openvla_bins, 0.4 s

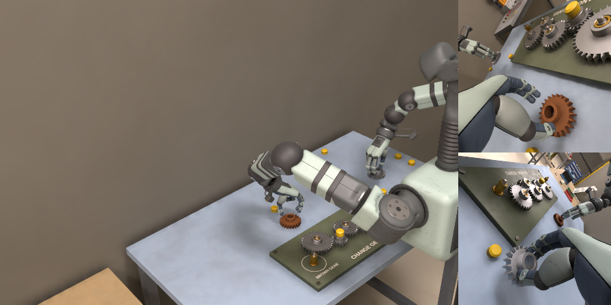R 518 59 2015, 6 85 52, -75 38 -54, 24, tips 13 19 104, 20 56 105, 4 56 106, -8 36 47. L 201 192 1891, 7 85 52, -95 21 -22, 45, tips 12 -10 104, 20 -68 105, 5 -68 105, -8 -34 55. Base. Camera 1209, -6 -85 -52

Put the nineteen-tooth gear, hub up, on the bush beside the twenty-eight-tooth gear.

129 158 68 124 78 96 31 128 128 128 128 128 128 128 128 128 128 128 128 128 128 128 128 128 128 144 128 128 128 128 128 128 128 128 128 128 128 128 128 128 128
